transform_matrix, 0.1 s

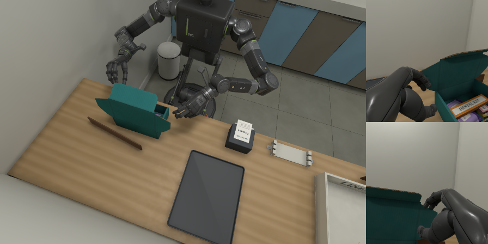R 591 -199 1065, 74 44 -50, 64 -24 73, 43, tips 15 21 124, 24 77 125, 6 82 124, -10 41 63, -22 40 56. L 596 103 1029, 27 -63 -73, -95 -3 -32, 38, tips 15 -20 124, 24 -73 125, 6 -74 125, -10 -40 66, -22 -39 59. Base. Camera 1041 267 1772, -47 -14 -87, -39 92 7
right matrix: -0.199 0.637 0.744 0.591 0.864 -0.245 0.441 -0.199 0.463 0.731 -0.502 1.065; gripper: 0.043; thumb: 0.015 0.021 0.124; index: 0.024 0.077 0.125; middle: 0.006 0.082 0.124; ring: -0.010 0.041 0.063; little: -0.022 0.040 0.056
left matrix: -0.181 -0.946 0.271 0.596 -0.776 -0.032 -0.630 0.103 0.604 -0.324 -0.728 1.029; gripper: 0.038; thumb: 0.015 -0.020 0.124; index: 0.024 -0.073 0.125; middle: 0.006 -0.074 0.125; ring: -0.010 -0.040 0.066; little: -0.022 -0.039 0.059
base: 0.000 0.000 0.000

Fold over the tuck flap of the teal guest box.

right matrix: -0.174 0.778 0.604 0.600 0.776 -0.270 0.571 -0.229 0.607 0.568 -0.556 1.061; gripper: 0.039; index: 0.024 0.073 0.125; middle: 0.006 0.075 0.125; ring: -0.010 0.041 0.064; little: -0.022 0.040 0.058
left matrix: -0.089 -0.939 0.333 0.605 -0.713 -0.173 -0.680 0.120 0.696 -0.298 -0.654 1.051; index: 0.024 -0.073 0.126; middle: 0.006 -0.073 0.125; ring: -0.010 -0.040 0.067; little: -0.021 -0.040 0.059
